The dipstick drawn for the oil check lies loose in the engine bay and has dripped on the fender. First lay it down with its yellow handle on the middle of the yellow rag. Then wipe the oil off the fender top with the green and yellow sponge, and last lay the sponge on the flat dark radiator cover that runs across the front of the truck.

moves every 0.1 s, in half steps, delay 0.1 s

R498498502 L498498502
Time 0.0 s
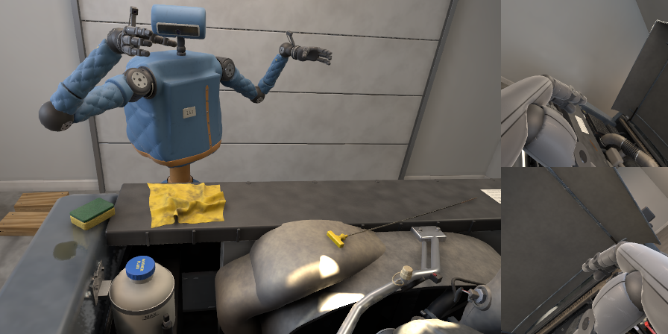C527 R445533481595504468469479407096t517487622i529606624m506607625r482607621e359595504 L579563660509507401401507491096t517513622i529394624m506393625r482393621e517630726

hold
Re515512493
R496498502e527520490
R500500500e529518490
R514508495498498506500e527518490
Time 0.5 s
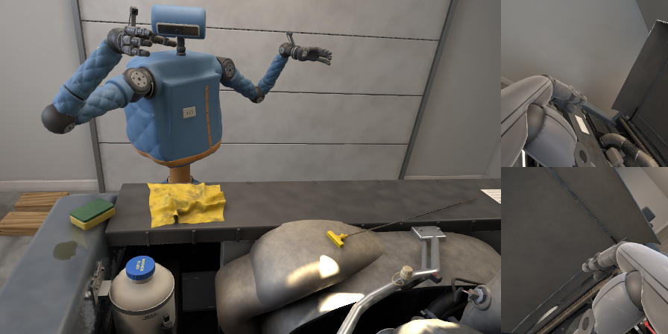C527 R445533481595504468470479407096t517487622i529606624m506607625r482607621e361597503 L579563660509508401401507491096t517513622i529394624m506393625r482393621e517630726

R531518490493496514500e518512493
R553530484491494521500e506496496
R570540479488490527500e504488496
R576546475486490529500
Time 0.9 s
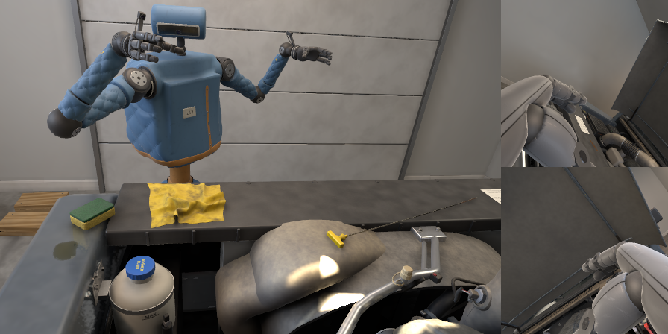C527 R453538479595513470475473407096t517487622i529606623m506607625r482607621e365599501 L579563660509508401401507491096t517513622i529394624m506393625r482393621e517630726

R580548473486490531500
R584548474486488531500
R584548474486488531500
R582550473486490531500
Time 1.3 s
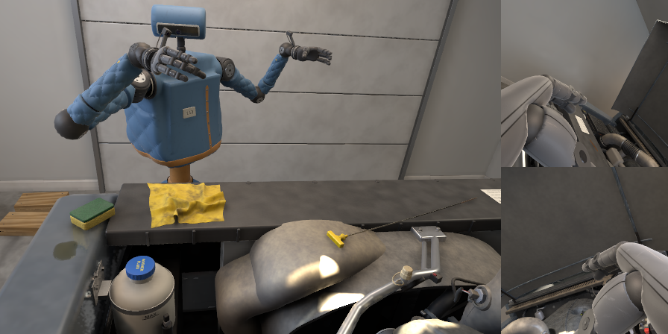C527 R471549473592532476491459409096t517487622i529606623m506607625r482607621e373599499 L579563660509508401401507491096t517513622i529394624m506393625r482393621e517630727

R582550475486490531500
R580552475488490529500
R580554475488490529500
R578556475486490529500
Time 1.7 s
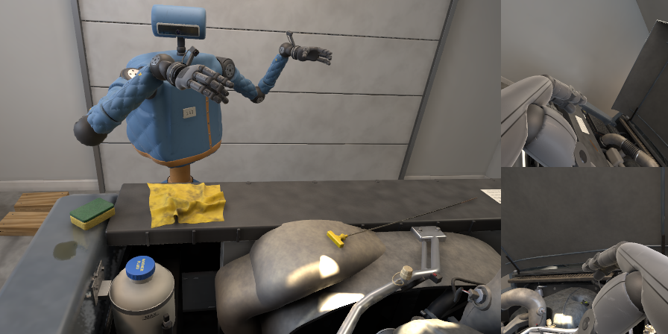C527 R489562467583551479509449414096t517487622i529606623m506607625r482607621e388602496 L579563660509508401401507491096t517513622i529394624m506393625r482393621e517630727

R578556475486490529500e558498500
R576558477488490529500
R576560477488492527500
R576562477486492527500
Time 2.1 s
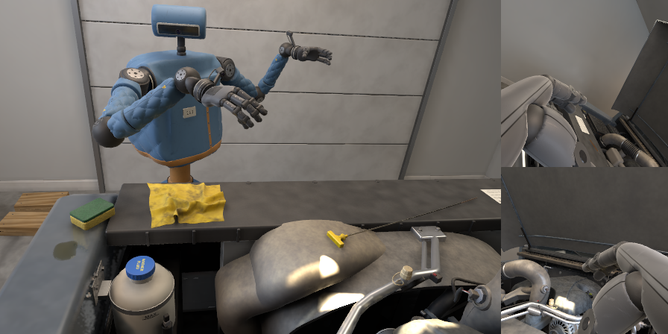C527 R507576461571567479528446421096t517487622i529606623m506607625r482607621e401602496 L579563660509508401401507491096t517513622i529394624m506393625r482393621e517630726

R574564477486490527500
R572564477488490527500
R572566477488492527500
R570566479488492525500
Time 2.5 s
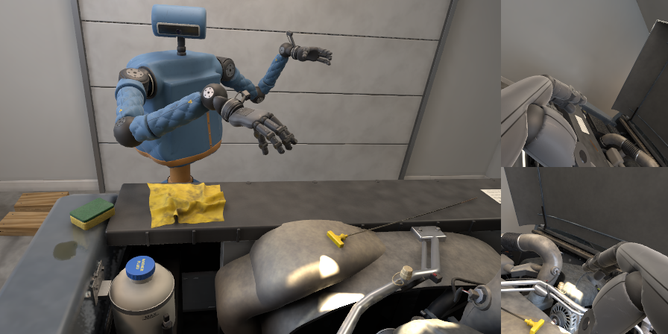C527 R526593455555580477548447430096t517487622i529606623m506607625r482607621e421601500 L579563660509508401401507491096t517513622i529394624m506393625r482393621e517630726

R570568479488492525500
R563564480490494523500
R557558482491494519500
R545546485491494515500
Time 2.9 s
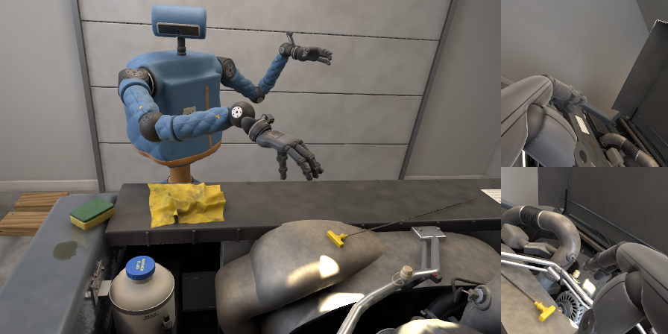C527 R540606451541587473561451437096t517487622i529606623m506607625r482607621e434599505 L580563660509508401401507491096t517513622i529394624m506393625r482393621e517630726

R531532490495496512500
R512516495498500506500
hold
hold
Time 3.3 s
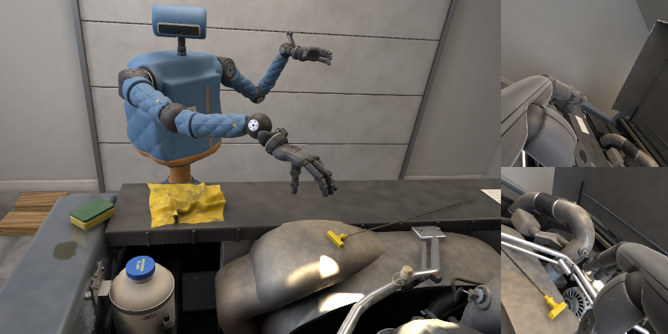C527 R547614448534589470567455441096t517487622i529606623m506607625r482607621e446594513 L580563660509508401401507491096t517513622i529394624m506393625r482393621e517630726

hold
hold
hold
R492496503
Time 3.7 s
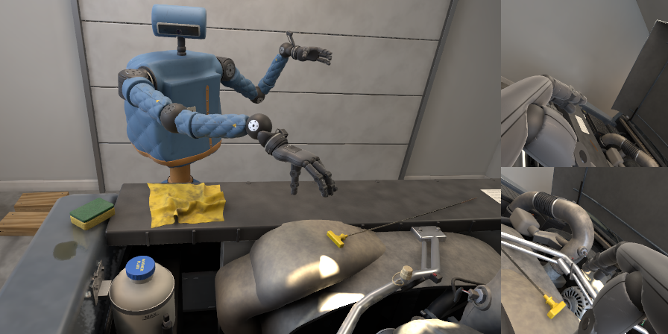C527 R547614448534589470567455441096t517487622i529606623m506607625r482607621e446594513 L579563660509508401401507491096t517513622i529394624m506393625r482393621e517630726

hold
hold
hold
hold
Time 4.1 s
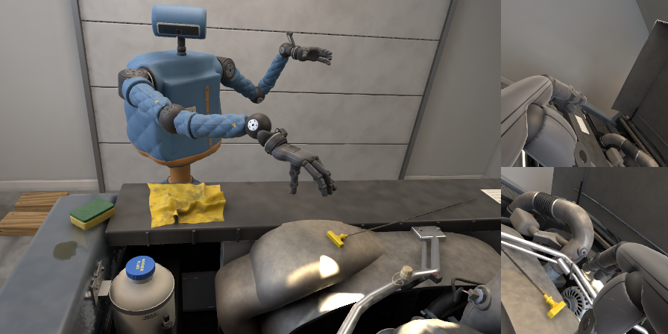C527 R547614448534589470567455441096t517487622i529606623m506607625r482607621e445595512 L579563660509508401401507491096t517513622i529394624m506393625r482393621e517630726

R496496502
Re504498500 L496504500e502506500
R496494502e502504498 L496514500e504516498
Re504512496 L498522498e504524498
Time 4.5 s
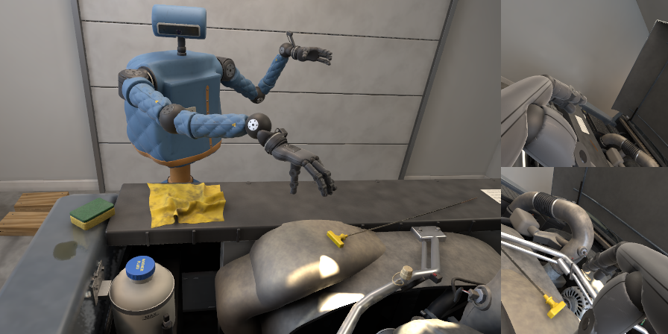C527 R547614448534589470567455441096t517487622i529606623m506607625r482607621e445595512 L580564660509508401401507491096t517513622i529394624m506393625r482393621e517631726

Re504516496 L498526498e504528498
R496498502e504516496 L496526500e504530496
Re506516498 L494524502e504530496
Re506512500 L494518502e504522498
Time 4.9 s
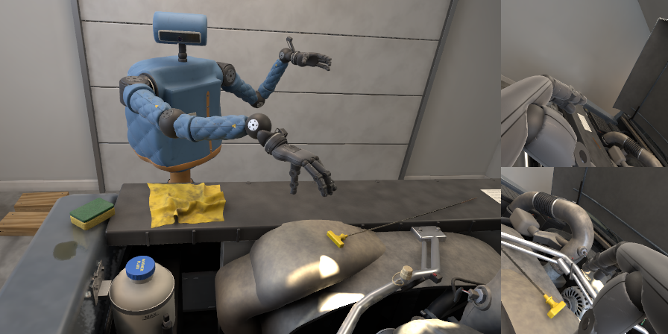C527 R547614448534589470567455441096t517487622i529606623m506607625r482607621e445598510 L580570660509508401401507491096t517513622i529394624m506393625r482393621e517637726

R496498500 L496508502e502512500
hold
hold
L496498500
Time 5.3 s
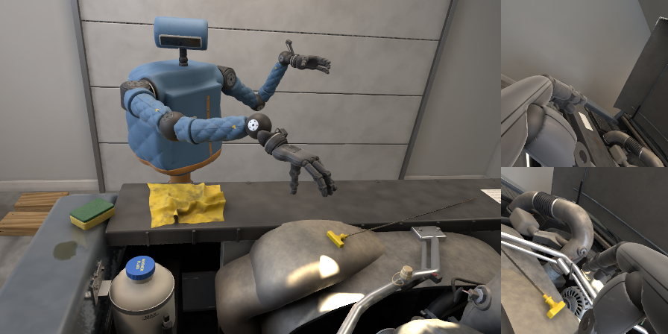C527 R547614448534589470567455441096t517487622i529606623m506607625r482607621e445600510 L580573660509507401401507491096t517513622i529394624m506393625r482393621e518640726

hold
hold
R496498502t504502501i500502499
Rt530521502i501506497m500507499r500502499
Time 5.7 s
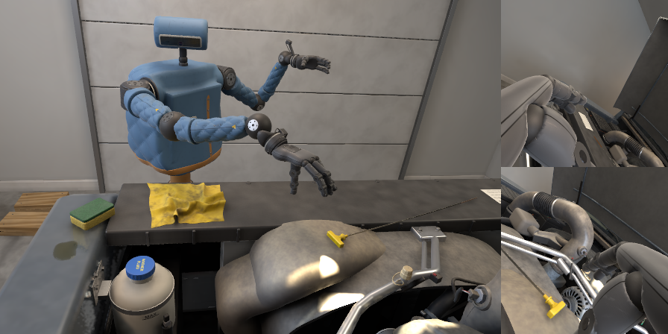C527 R547614448534589470567455441096t517487622i529606623m506607625r482607621e445600510 L580573660509508401401507491096t517513622i529394624m506393625r482393621e518640726

Rt556551492i502522487m500517496r499512495
Rt557578472i504531480m500534487r498520491
Rt524590455i504531477m500533484r497532480
Rt489573458m500523486r498522485
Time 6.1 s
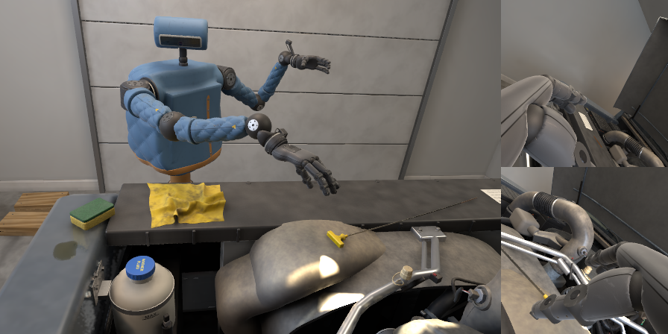C527 R547614448534589470567455441070t579544609i531628612m506632618r481622615e445600510 L580573660509508401401507491096t517513622i529394624m506393625r482393621e518641726

Ri501508492m500511491
Ri501504495m500508492r499507492
Rt492505498i500501498
R492506505504500502500t496503499
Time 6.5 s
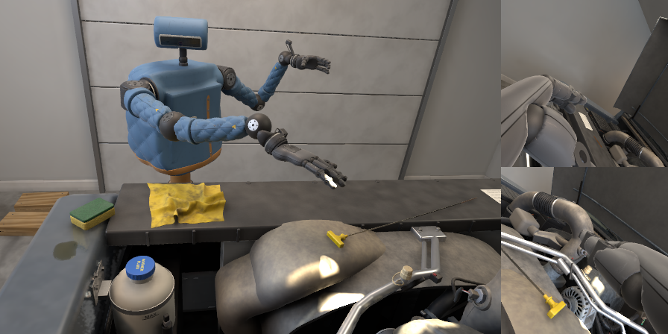C527 R547614448534589470567455441027t562601575i533639601m506649605r479640601e445600510 L580573660509508401401507491096t517513622i529394624m506393625r482393621e518641726

R483520515509498511500i501504495
R472540522515498519500
R466560528522500524500t499500500
R470572526522500524500t501500500
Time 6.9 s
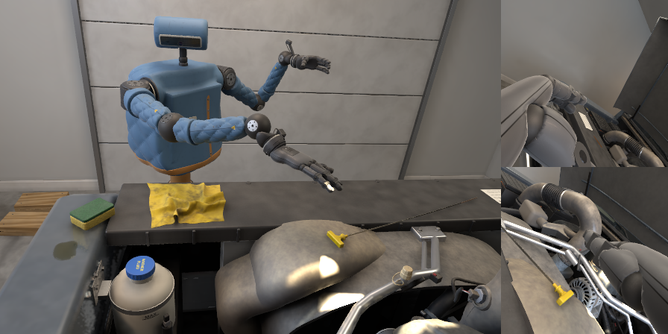C527 R544619451527593476571464439026t558603574i533639602m506652602r478644597e444601509 L580573660509508401401507491096t517513622i529394624m506393625r482393621e518641726

R487572513513498515500t500500501
R502566498
R511560489498500498500t499500500
R513550487494500494500t499500500
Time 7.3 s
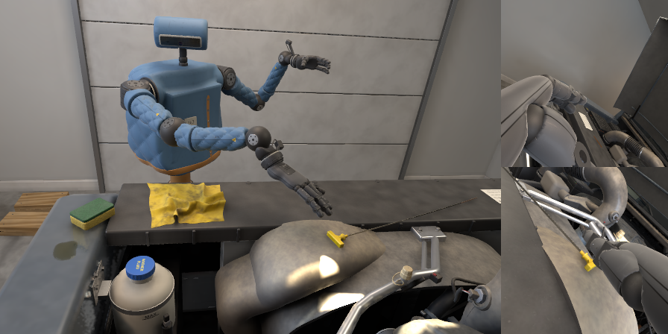C527 R542637454516598486574479436027t560602574i533640601m506652602r478644597e447606512 L580573660509508401401507491096t517513622i529394624m506393625r482393621e518641726

R509540489494500494500
R504534494494500494500
R502526496494500494500t498501500
R496520498496500496500t499501500
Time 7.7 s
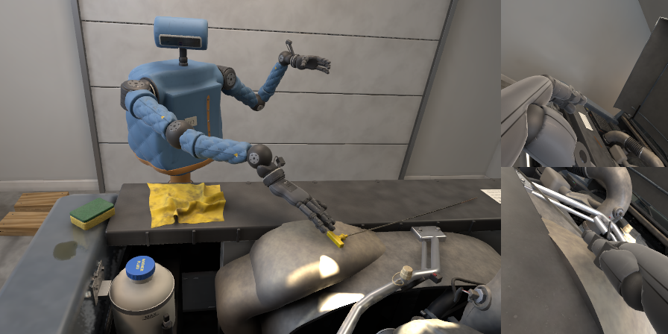C527 R544646451520596483573474437027t559602574i533640600m506652602r478644597e449609514 L580573660509508401401507491096t517513622i529394624m506393625r482393621e518640726

R490510503t501500500
R482504505500502500500
R473500508502502502500t500500499
R465494512504502504500t499501500
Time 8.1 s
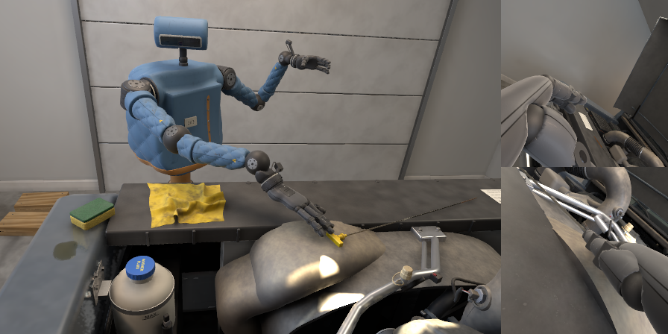C527 R543649451522596481572471438028t559603574i533640600m506654600r478644597e446613512 L580573660509508401401507491096t517513622i529394624m506393625r482393621e518641726

R457492513506502506500m500498503e458506473
R453490515508504507500m500497503
R453490515508504507500m500497504
R453490517508502507500
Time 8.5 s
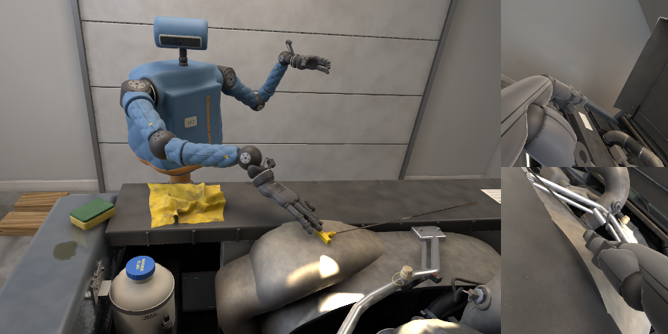C527 R534647455517597484572476435027t558603574i533640600m506654600r478644597e434616505 L579573660509507401401507491096t517513622i529394624m506393625r482393621e518641726

R453490515508502507500m500497504
R463478512508502507500
R480454507
R492430503
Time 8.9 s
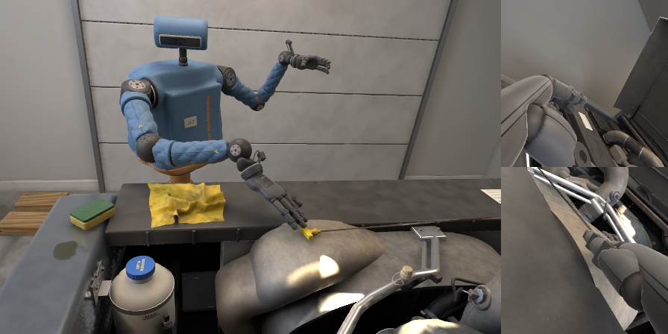C527 R526644458513598488572482433026t558603574i533640600m506652603r478644597e428615502 L579573660509508401401507491096t517513622i529394624m506393625r482393621e518641726

R498416502m500501499
R498422502m500501498
R498440500m500501498
R498462500
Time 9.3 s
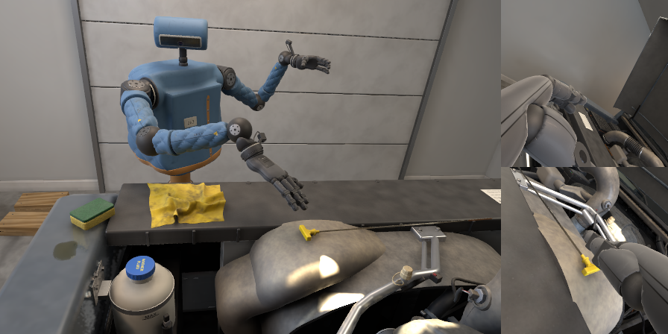C527 R525629458513598488572483433026t558603574i533640600m506652603r478644597e429609501 L580573660509508401401507491096t517513622i529394624m506393625r482393621e518640726

hold
hold
R496496500
hold
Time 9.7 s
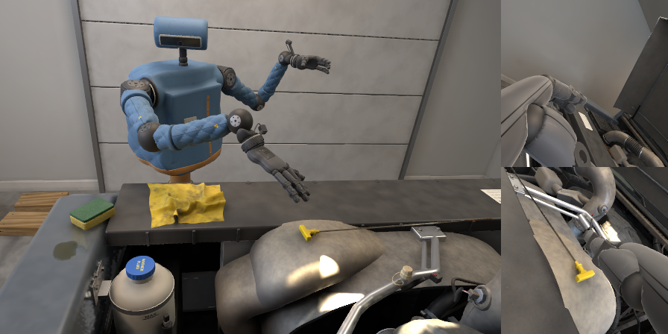C527 R525625458513599488572483433026t558603574i533640600m506653601r478644597e430607502 L580573660509508401401507491096t517513622i529394624m506393625r482393621e518641726

hold
R498498502
R498498500
hold
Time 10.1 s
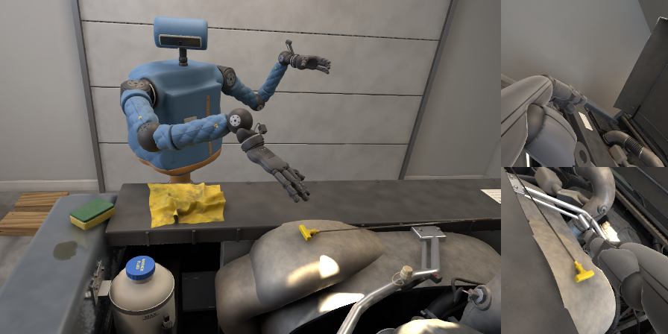C527 R525624458513599488572483433026t558603574i533640600m506653601r478644597e430607502 L579573660509508401401507491096t517513622i529394624m506393625r482393621e518641726

hold
hold
Rt502499501i500502498m500500501
Rt515487507i500495505m500486512r501494507
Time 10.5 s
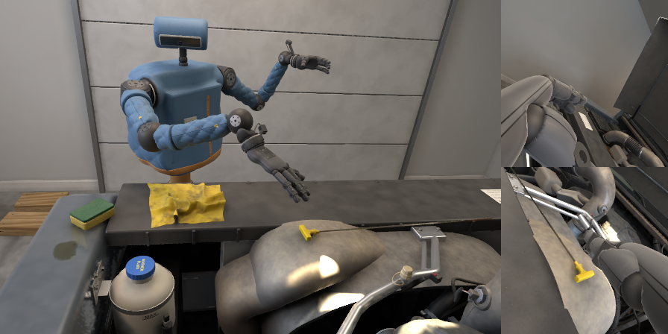C527 R525624458513599488572483433026t558603574i533640600m506653601r478644597e431607502 L580573660509508401401507491096t517513622i529394624m506393625r482393621e518641726

Rt522460525i498481516m500433523r504456523
Rt507431541i497471521m500399495r508412508
Rt469411544i497471518m500410460r508406471
Rt440417527i498481510m500452451r504439451
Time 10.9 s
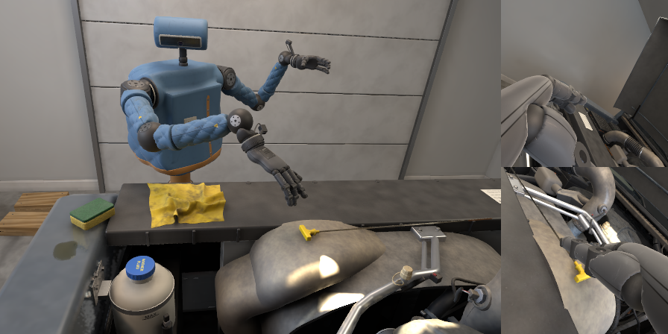C527 R525624458513599488572483433021t579571595i531625614m506591624r482602619e431607502 L580573660509508401401507491096t517513622i529394624m506393625r482393621e518641726

Rt447447510m500488471r501479462
Rt469472498
Rt488490497m500500498r500499494
R500498498496498500500t495504500i499495501r500500495
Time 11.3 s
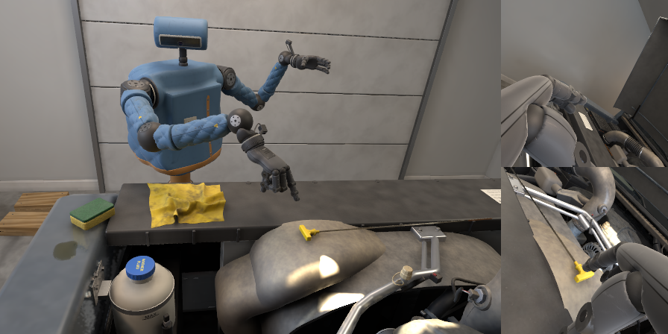C527 R525624458513598488572483433068t520490623i529606624m506544576r487540571e431607502 L579573660509508401401507491096t517513622i529394624m506393625r482393621e518641726

R506498494488492503500t497513501i499490501
R515500489480486507500t499510501i499489501
R521500483471480508500t500511500i499487500
R526502478461472511500t500511500i499488500
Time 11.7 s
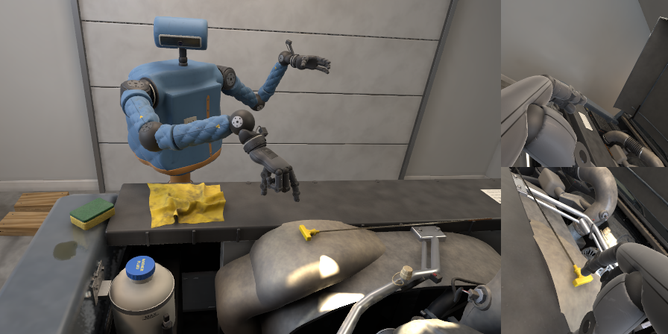C527 R528625456511597481576479439055t517499624i528596625m506544575r487541566e432606502 L579573660509508401401507491096t517513622i529394624m506393625r482393621e518641726

R530504474455468513500t500512500i499488500
R530504472453466513500t500513500i499488500
R530504470453466513500t500512500i499488500
R528504472455468511500t500509500i499488500
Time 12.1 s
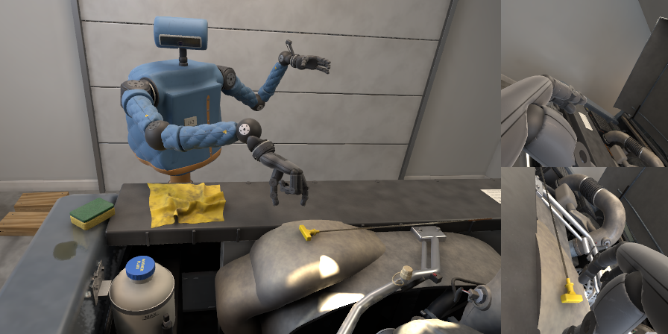C527 R536626448511586449591472471032t517513624i527580625m506544575r487541566e437606505 L580573660509508401401507491096t517513622i529394624m506393625r482393621e518641726

R524504476459472509500t500507500i500495500
R519502481467478508500t500501500i500496500
R511500487478484506500t500506499i499490498m500500499
R505498492486490503500t500500499i500498500m500499500
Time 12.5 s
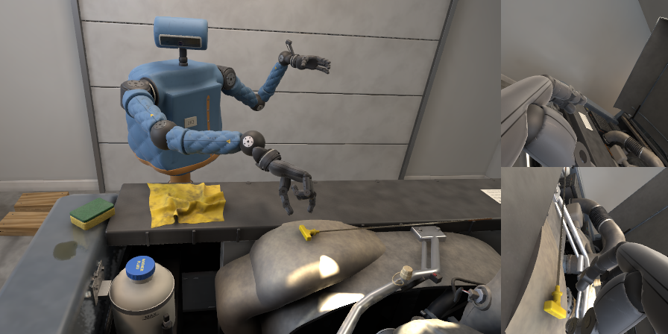C527 R541626443516571431596474495021t517521624i526572625m506544575r487541566e440606506 L580573660509508401401507491096t517513622i529394624m506393625r482393621e518641726

R500498498t500507499i499493499m500500499
Rt500500501i501504501m500500501
Rt500500501
hold
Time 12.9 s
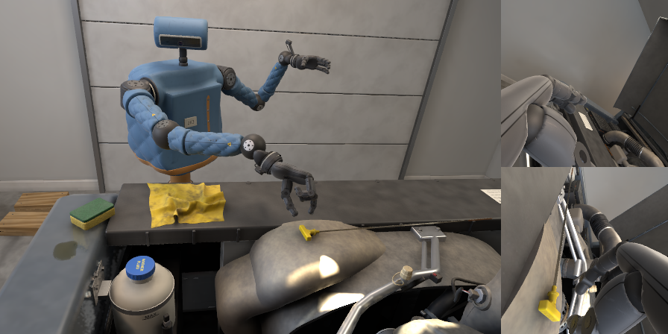C527 R542626441518567428597475501013t517525623i525566624m506544575r487541566e441606507 L579573660509508401401507491096t517513622i529394624m506393625r482393621e518641726

Rt500499500
hold
R494498502m500500499
hold
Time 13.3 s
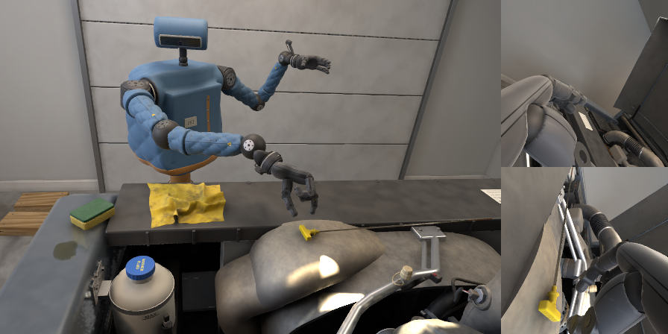C527 R542626441518567428597475501017t517523624i526570625m506544575r487541566e440606507 L580573660509508401401507491096t517513622i529394624m506393625r482393621e518641726

hold
R496498502
hold
R496500500
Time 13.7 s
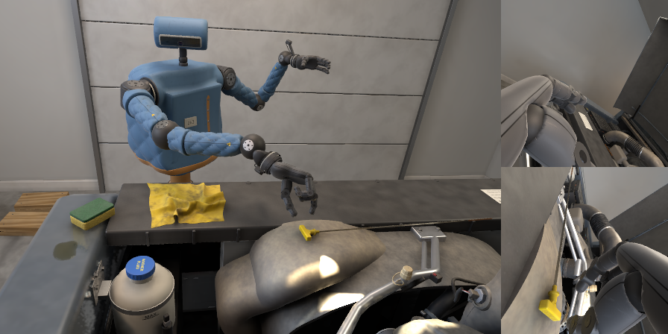C527 R542626442518567428597475501017t517523624i526570625m506544575r487541566e440606507 L580573660509508401401507491096t517513622i529394624m506393625r482393621e518641726

R498512494
R501526490500500502500
R501534488
R501534490
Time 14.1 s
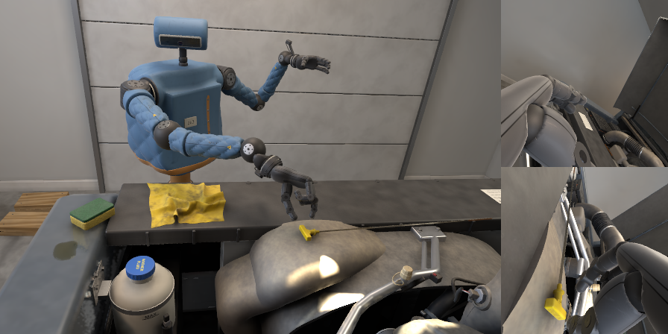C527 R542630440517567428597476501017t517523624i526570625m506544575r487541566e442607508 L579573660509508401401507491096t517513622i529394624m506393625r482393621e518641726

R498530494
R496522500
R496510502
hold
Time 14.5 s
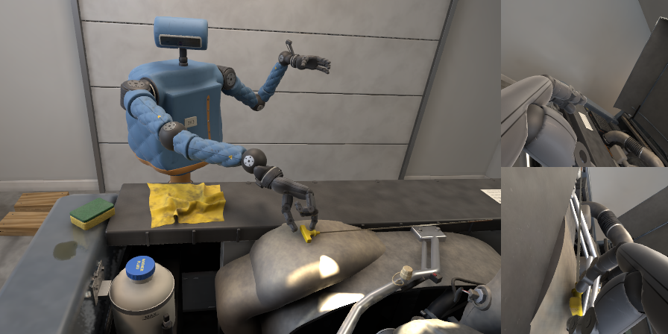C527 R543637438517567428597476501017t517523624i526570625m506544575r487541566e445609511 L580573660509508401401507491096t517513622i529394624m506393625r482393621e518641726

R496498502
hold
Rt500502500i500499500
Rt500506500i500495500
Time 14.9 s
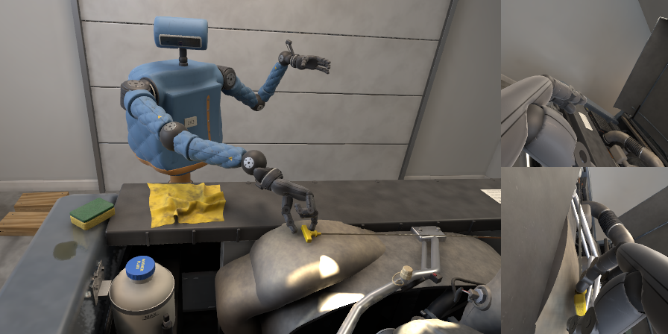C527 R543637438517567428597476501017t517523624i526570625m506544575r487541566e445609511 L580573660509508401401507491096t517513622i529394624m506393625r482393621e518641726

hold
Rt500505500i500495500
Rt500505500i500495500
Rt500504500i500495500
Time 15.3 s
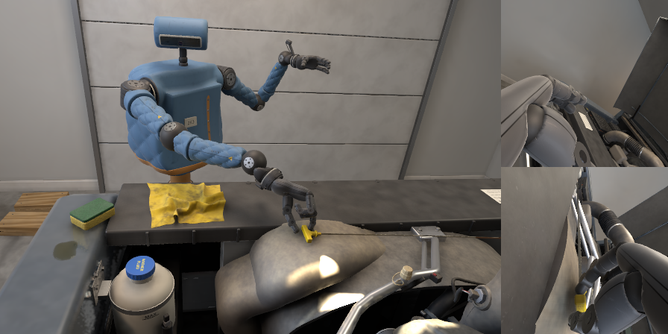C527 R543637438517567428597476501009t517528624i525565625m506544575r487541566e445609511 L580573660509508401401507491096t517513622i529394624m506393625r482393621e518641726

Rt500505500i500495500
Rt500505500i500495500
Rt500505500i500494500
Rt500503499i500497499
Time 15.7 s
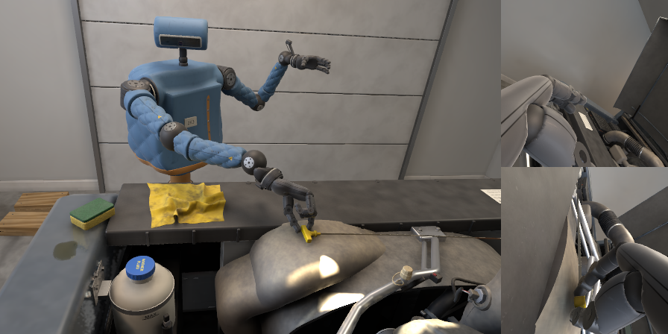C527 R543637438517567428597476501002t517533624i525560625m506544575r487541566e445609511 L580573660509508401401507491096t517513622i529394624m506393625r482393621e518641726

Rt502517494i499483493m500500498r500500498
Rt504530486i498471484m500500497r500500497
R494496502t505536481i497466479
R494486502502500496500m500500497r500500497
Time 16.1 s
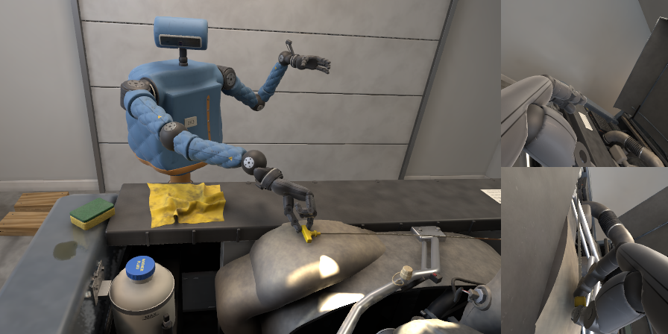C527 R543637438517567428597476501000t516536623i524558625m506544573r487541565e445609511 L580573660509508401401507491096t517513622i529394624m506393625r482393621e518641726

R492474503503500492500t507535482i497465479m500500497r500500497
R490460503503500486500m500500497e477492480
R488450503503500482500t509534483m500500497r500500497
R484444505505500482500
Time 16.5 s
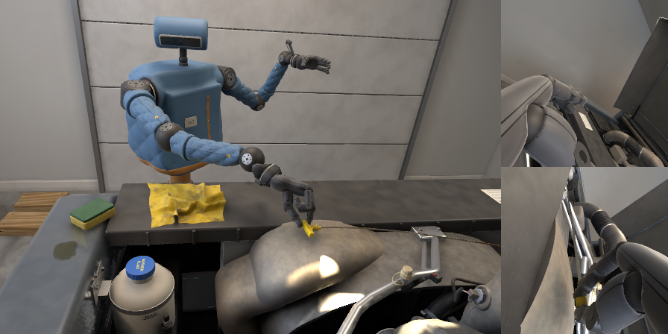C527 R543632438521567429595470500000t513537623i524556624m506544569r487541561e441608508 L580573660509508401401507491096t517513622i529394624m506393625r482393621e518641726

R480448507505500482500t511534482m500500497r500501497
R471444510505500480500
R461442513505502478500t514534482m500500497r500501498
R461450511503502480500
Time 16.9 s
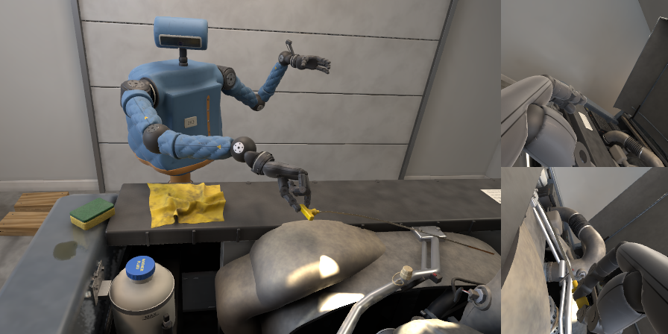C527 R539620440531566431590457499000t510538622i524556624m506544566r487541558e432609503 L580573660509508401401507491096t517513622i529394624m506393625r482393621e518641726

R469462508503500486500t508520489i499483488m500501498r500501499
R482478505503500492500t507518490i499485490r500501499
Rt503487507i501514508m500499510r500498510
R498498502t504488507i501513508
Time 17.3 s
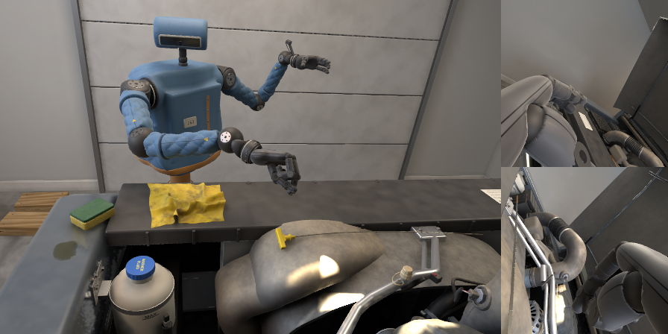C527 R533612442537564432585447497000t513553616i523539617m506545564r486542557e424611499 L579573660509508401401507491096t517513622i529394624m506393625r482393621e518641726

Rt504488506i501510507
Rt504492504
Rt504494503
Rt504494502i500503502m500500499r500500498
